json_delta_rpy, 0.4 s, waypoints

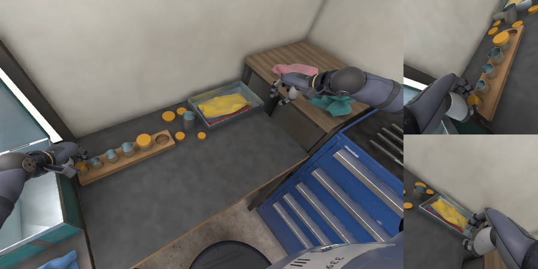R 559 -252 214, 21 4 -98, 96 19 21, 23, tips 15 28 125, 24 66 126, 6 65 125, -10 40 66, -21 39 60. L 571 453 67, 4 1 -100, -92 40 -3, 19, tips 15 -30 124, 23 -64 125, 5 -63 125, -10 -43 56, -22 -42 51. Base. Camera 170 213 665, 55 -26 -80, -33 -94 8

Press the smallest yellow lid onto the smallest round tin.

{"right": {"position": {"x": 0.0, "y": -0.1, "z": 0.0}, "rotation": {"roll": 0.1, "pitch": -0.1, "yaw": 0.0}, "grip": 0.24, "thumb": {"thumb_x": -0.5, "thumb_y": -0.5, "thumb_z": -0.4}, "index": {"index_x": 0.0, "index_y": -0.1, "index_z": 0.0}, "middle": {"middle_x": 0.0, "middle_y": -0.1, "middle_z": 0.0}, "ring": {"ring_x": 0.0, "ring_y": 0.1, "ring_z": -0.1}, "little": {"little_x": 0.3, "little_y": -0.1, "little_z": 0.1}}, "left": {"position": {"x": -0.4, "y": 0.1, "z": -9.2}, "grip": 0.04, "thumb": {"thumb_x": 3.6, "thumb_y": -33.3, "thumb_z": -13.9}, "index": {"index_x": -2.0, "index_y": 17.8, "index_z": -6.5}, "middle": {"middle_x": 0.1, "middle_y": 16.5, "middle_z": -7.4}, "ring": {"ring_x": -0.3, "ring_y": 0.6, "ring_z": 0.2}, "little": {"little_x": 0.4, "little_y": -0.1, "little_z": 0.2}}}
